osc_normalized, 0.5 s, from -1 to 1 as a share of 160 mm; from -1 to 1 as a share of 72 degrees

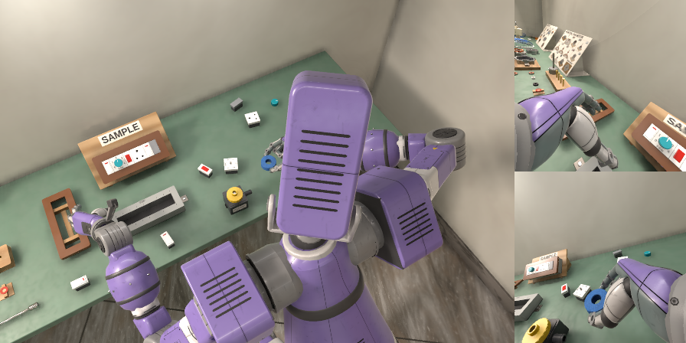R 473 -146 92, 15 77 -62, 98 -19 0, 28, tips 15 16 124, 15 73 125, 6 44 63, -10 42 56. L 561 380 130, 67 -31 -67, -42 -91 1, 87, tips 15 5 125, 21 -98 126, 4 -98 126, -13 -99 122. Base. Camera -155 229 1210, 47 -24 -85, -49 -87 -2

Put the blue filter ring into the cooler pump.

[-0.243, 0.264, 0.081, -0.003, -0.003, 0.094, 0.73, 0.000, 0.000, 0.000, 0.000, 0.000, 0.000, 0.000, 0.000, 0.000, 0.000, 0.000, 0.000, 0.000, 0.000, 0.000, 0.000, 0.000, 0.000, -0.82, 0.000, 0.000, 0.000, 0.000, 0.000, 0.000, 0.000, 0.000, 0.000, 0.000, 0.000, 0.000, 0.000, 0.000, 0.000]
